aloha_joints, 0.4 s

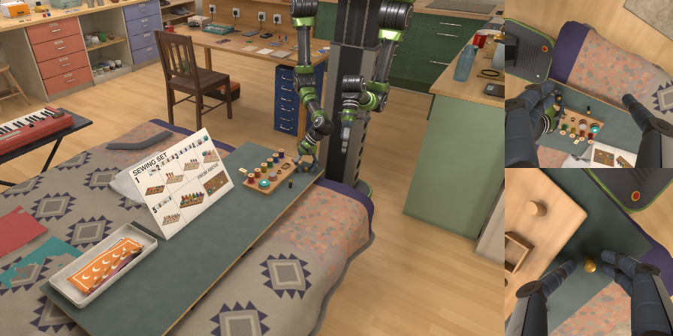R joints -43 11 73 -39 -85 -88, 457 39 21, -1 1 -100, -70 71 2, 36, tips 0 -27 145, 12 26 147, -12 26 146. L joints -2 5 122 -14 -89 -162, 517 231 257, 1 0 -100, 94 34 1, 100, tips 0 59 146, 12 -58 146, -12 -58 146. Torso joints 615. Base. Camera 1828 671 1042, -68 -47 -56, -56 83 -1
[-0.039, 0.088, 2.129, -0.243, -1.546, -2.833, 0.79, 0.000, 0.059, 0.146, 0.012, -0.058, 0.146, -0.012, -0.058, 0.146, -0.752, 0.199, 1.280, -0.686, -1.481, -1.531, 0.28, 0.000, -0.027, 0.145, 0.012, 0.026, 0.147, -0.012, 0.026, 0.146, 0.615, 0.000, 0.000, 0.000]

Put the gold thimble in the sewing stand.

[-0.039, 0.088, 2.129, -0.243, -1.546, -2.833, 0.79, 0.000, 0.059, 0.146, 0.012, -0.058, 0.147, -0.012, -0.058, 0.147, -0.748, 0.198, 1.282, -0.686, -1.479, -1.534, 0.10, 0.000, -0.016, 0.143, 0.012, 0.015, 0.145, -0.012, 0.015, 0.145, 0.615, 0.000, 0.000, 0.000]
